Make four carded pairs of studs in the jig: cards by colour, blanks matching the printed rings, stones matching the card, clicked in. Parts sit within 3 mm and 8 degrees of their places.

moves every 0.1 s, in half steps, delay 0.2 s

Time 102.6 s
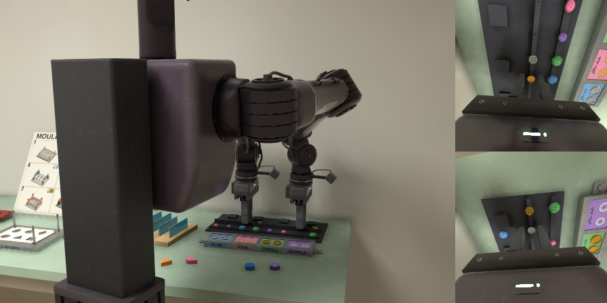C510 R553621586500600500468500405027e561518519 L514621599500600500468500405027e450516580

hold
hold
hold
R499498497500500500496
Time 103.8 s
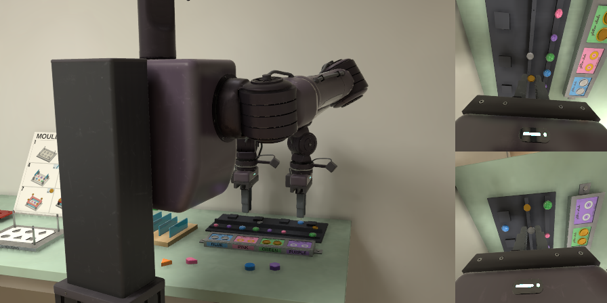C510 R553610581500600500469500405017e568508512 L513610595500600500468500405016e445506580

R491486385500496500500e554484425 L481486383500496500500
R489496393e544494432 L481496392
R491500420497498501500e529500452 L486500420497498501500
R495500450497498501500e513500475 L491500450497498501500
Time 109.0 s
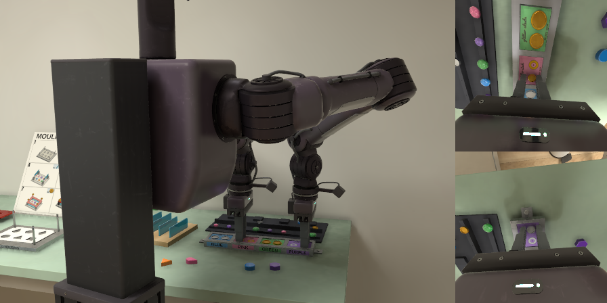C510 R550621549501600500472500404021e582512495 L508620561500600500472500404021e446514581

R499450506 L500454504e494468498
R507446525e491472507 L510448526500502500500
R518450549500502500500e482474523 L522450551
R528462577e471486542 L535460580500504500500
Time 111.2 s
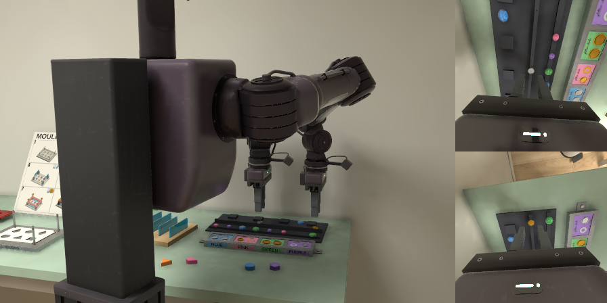C510 R563613583500600500468500405026e566514514 L524613596500600500468500405025e458514575

R499524497 L499524497
R497512497 L497512497
L496502498
hold
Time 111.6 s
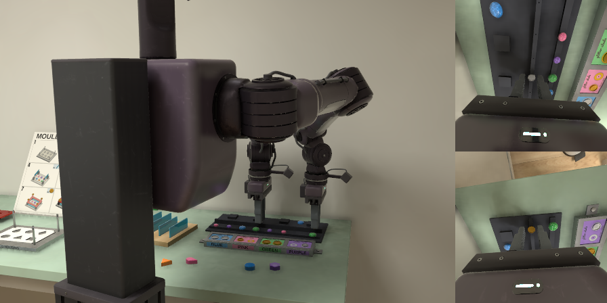C510 R564621583500600500468500405026e566517515 L524621596500600500468500405025e459518575

hold
R499496497500500500487 L497498497500500500488
hold
R498498499
hold
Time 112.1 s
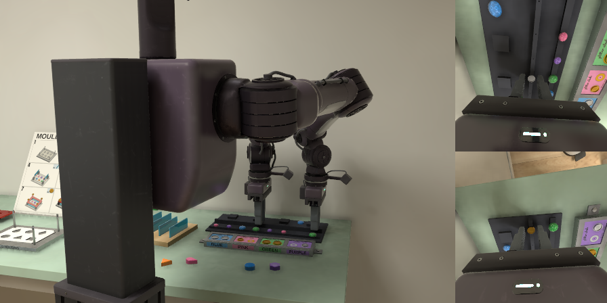C510 R564621582500600500468500405026e566517515 L524621596500600500468500405025e459518575

hold
hold
L498498499500500500496
hold
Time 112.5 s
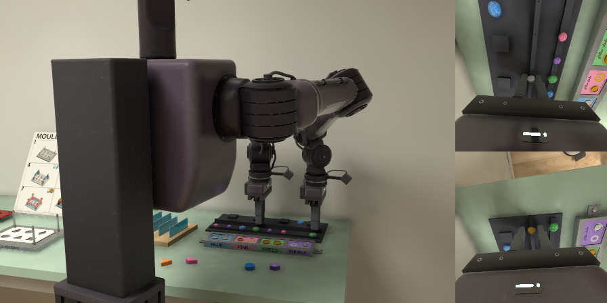C510 R564621583500600500468500405016e566517515 L524621596500600500468500405016e459518575

R499496497 L496498498
R499488497500500500496 L496490498e506492496
R497478497 L496478498
R498464495e498478499 L497462497
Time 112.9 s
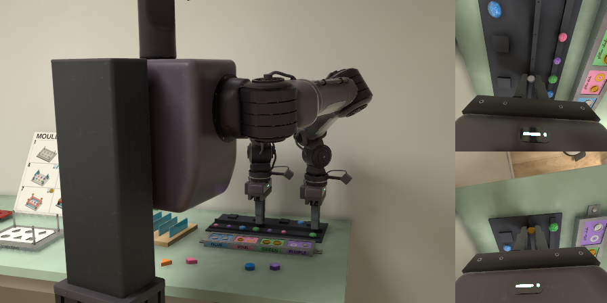C510 R564621583500600500468500405016e566517515 L524621596500600500468500405016e459518575

R498452490 L498452495500498500500
R493446471500496500500 L498448480500496500500
R486450446500492500500 L501450461500494500500
R485460418500490500500 L502460444500490500500
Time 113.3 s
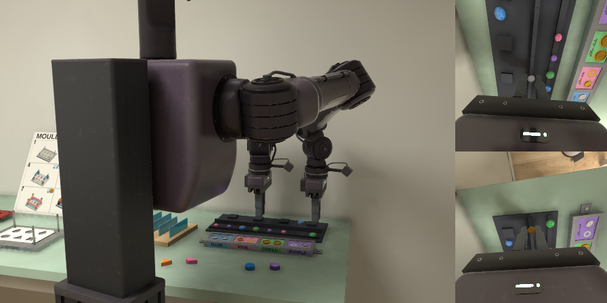C510 R563612581500600500469500405016e569510511 L524612595500600500469500405016e457511576

R481472398500488500500 L503472432500486500500
R479486391500486500500e544478428 L506486426500484500500
R479496391497484501500 L506496426499484502500
R479500393497484501500 L505500428500486500500
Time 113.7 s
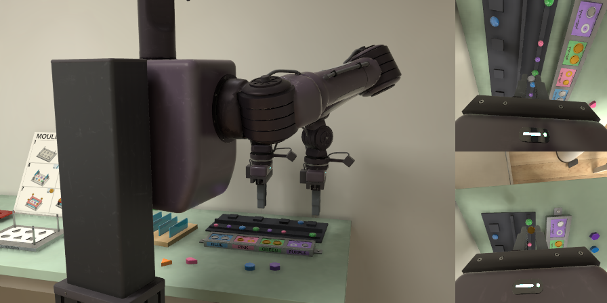C510 R560605562501600501477501403016e580503495 L525605583500600501477501403016e455508576

R479500402500486500500 L504500434500488500500e515500491
R483500428500490500500 L502500451498490499500
R489500454 L500498470498494499500
R493500480498498499500 L497500488
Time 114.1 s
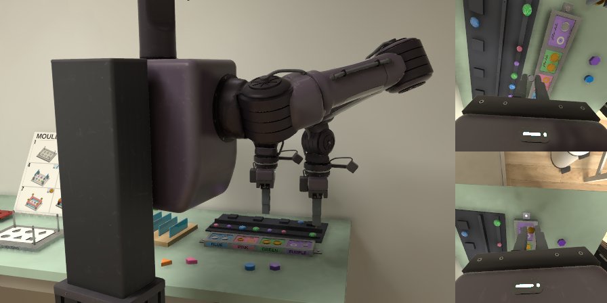C510 R556604540500600501488501401016e587503479 L526605568500600501487501401016e458508574

R495498496 L497500497
hold
hold
B500500499
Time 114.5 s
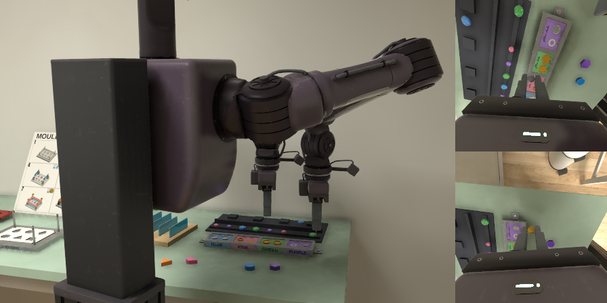C510 R555605536500600500489500401016e587503478 L527605565500600500489500401016e458508574

B500499489
B500499471
B500498455
B500498449
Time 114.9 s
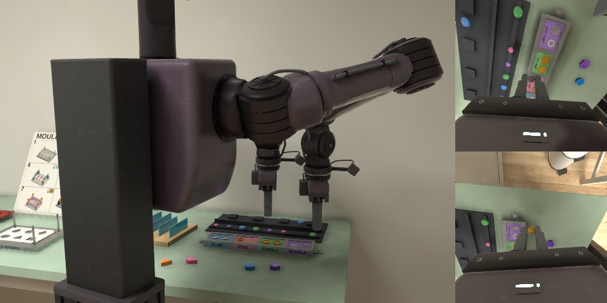C510 R557605534501600500487500401016e588503473 L529605563500600500487500401016e462508574

B500498455
B500498469
B500499487
hold
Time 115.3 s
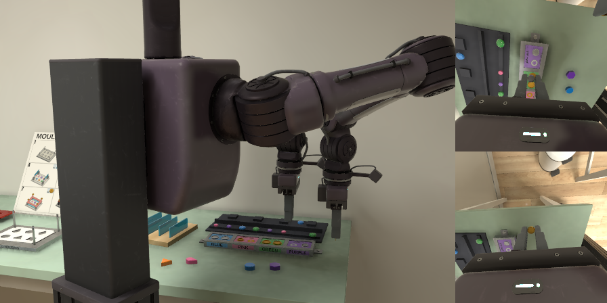C510 R566605519500600500473501404016e588503455 L543605551500600500473500404016e477508572

hold
hold
hold
L499500497
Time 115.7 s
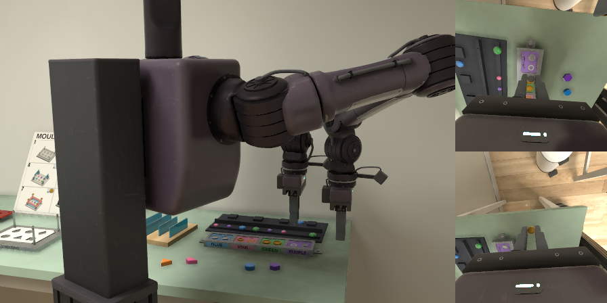C510 R566605518501600500472500404016e588503455 L543605552500600500472500404016e477508573

L498506499
L496516500
L496528500
L496534500
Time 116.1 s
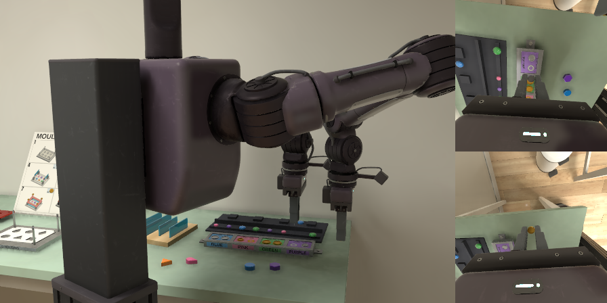C510 R567605518500600500472500404016e588503455 L543606551500600500472500404016e477509572

L496538498
L498536499
L497528501
L496520498
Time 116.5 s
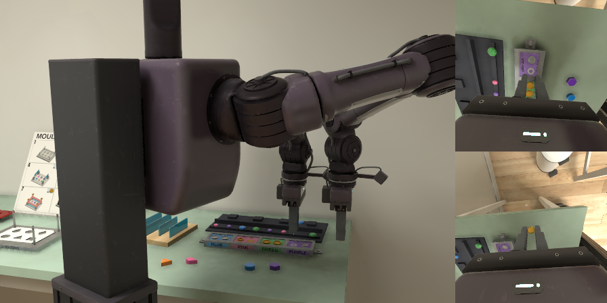C510 R566605518500600500472500404016e588503455 L543614551500600500472500404016e479514572

L496510498
hold
hold
hold
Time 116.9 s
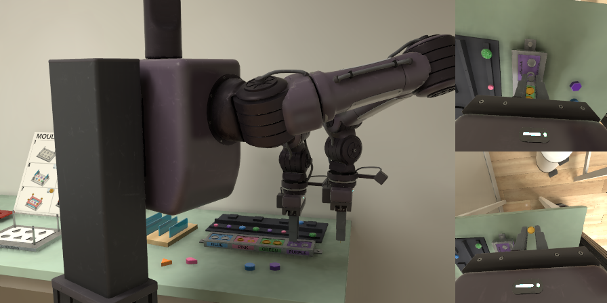C510 R566605518500600500472500404016e588503455 L543618551500600500472500404016e479516572

L497500501
L497502501
L497506501500498500500
L498506499
L496504498
hold
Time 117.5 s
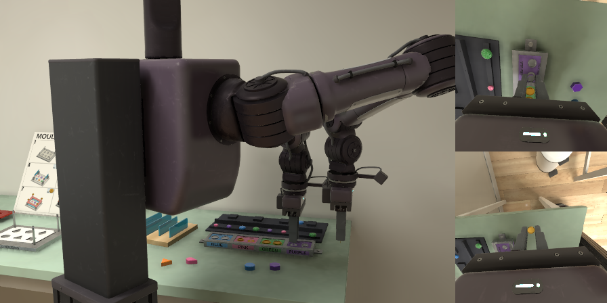C510 R566605518500600500472500404016e588503455 L543619551500600500473500404016e479517572

hold
hold
L497504501
L497510501500500500510
L498508499500500500505
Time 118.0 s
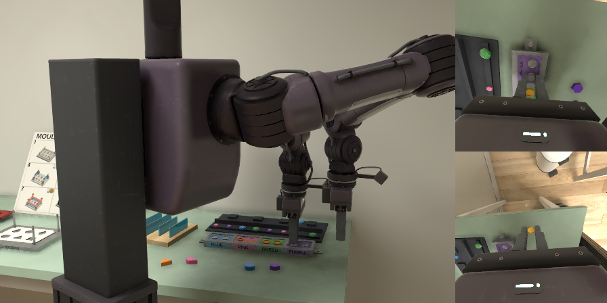C510 R566605518500600500472500404016e588503455 L543619551500600500473500404016e479518572

hold
hold
hold
hold
